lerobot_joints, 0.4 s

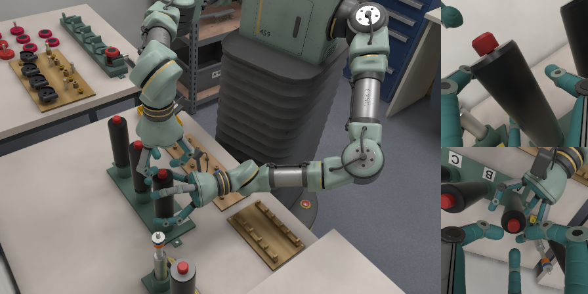R joints 98 -8 -97 34 -115 111 119, 630 23 248, 0 0 -100, 41 91 0, 34, tips 0 -25 132, 22 13 132, -22 13 132. L joints 56 30 -91 89 -47 -40 -138, 652 18 147, 83 -56 0, -56 -83 0, 98, tips 0 57 146, 49 -28 147, -49 -28 147. Torso joints 327. Base. Camera 1047 434 871, -61 -39 -69, -59 81 7
{"right_j1.pos": 97.5, "right_j2.pos": -7.5, "right_j3.pos": -97.2, "right_j4.pos": 33.9, "right_j5.pos": -115.3, "right_j6.pos": 111.4, "right_j7.pos": 118.8, "right_grip.pos": 24, "right_thumb_x.pos": 0.0, "right_thumb_y.pos": -25.1, "right_thumb_z.pos": 132.4, "right_index_x.pos": 21.9, "right_index_y.pos": 12.5, "right_index_z.pos": 132.1, "right_middle_x.pos": -21.6, "right_middle_y.pos": 12.7, "right_middle_z.pos": 132.2, "left_j1.pos": 56.2, "left_j2.pos": 29.9, "left_j3.pos": -90.8, "left_j4.pos": 89.3, "left_j5.pos": -47.3, "left_j6.pos": -40.1, "left_j7.pos": -137.5, "left_grip.pos": 69, "left_thumb_x.pos": 0.0, "left_thumb_y.pos": 57.4, "left_thumb_z.pos": 146.3, "left_index_x.pos": 48.9, "left_index_y.pos": -28.1, "left_index_z.pos": 147.0, "left_middle_x.pos": -48.9, "left_middle_y.pos": -28.1, "left_middle_z.pos": 147.0, "t1.pos": 326.6, "forward.pos": 0.0, "left.pos": 0.0, "turn_left.pos": 0.0}

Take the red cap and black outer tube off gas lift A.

{"right_j1.pos": 97.6, "right_j2.pos": -7.5, "right_j3.pos": -97.2, "right_j4.pos": 34.0, "right_j5.pos": -115.3, "right_j6.pos": 111.4, "right_j7.pos": 118.9, "right_grip.pos": 24, "right_thumb_x.pos": 0.0, "right_thumb_y.pos": -24.9, "right_thumb_z.pos": 132.2, "right_index_x.pos": 21.9, "right_index_y.pos": 12.3, "right_index_z.pos": 132.3, "right_middle_x.pos": -22.0, "right_middle_y.pos": 12.1, "right_middle_z.pos": 132.3, "left_j1.pos": 57.6, "left_j2.pos": 24.9, "left_j3.pos": -90.4, "left_j4.pos": 81.8, "left_j5.pos": -48.7, "left_j6.pos": -37.3, "left_j7.pos": -135.9, "left_grip.pos": 69, "left_thumb_x.pos": 0.0, "left_thumb_y.pos": 57.2, "left_thumb_z.pos": 147.2, "left_index_x.pos": 49.3, "left_index_y.pos": -28.2, "left_index_z.pos": 147.0, "left_middle_x.pos": -49.3, "left_middle_y.pos": -28.2, "left_middle_z.pos": 147.0, "t1.pos": 326.6, "forward.pos": 0.0, "left.pos": 0.0, "turn_left.pos": 0.0}
